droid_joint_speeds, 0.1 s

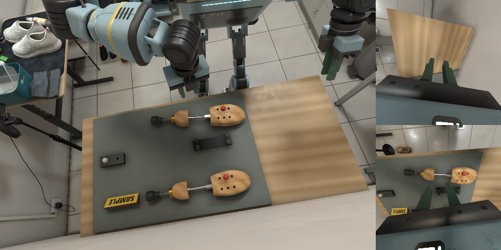R joints 152 35 -101 108 -66 90 54, 462 -144 202, 0 -2 -100, -28 96 -2, 34. L joints 149 64 -93 135 -91 90 -17, 442 263 200, 43 3 -90, 90 3 43, 22. Torso joints 332. Base. Camera 793 -101 787, -35 -8 -93, 4 99 -10

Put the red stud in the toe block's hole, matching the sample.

[0.01, 0.02, 0.02, 0.00, 0.01, 0.03, -0.01, 0.69, 0.00, -0.01, 0.00, 0.00, 0.00, 0.00, 0.00, 0.80, -0.001, 0.000, 0.000, 0.00]
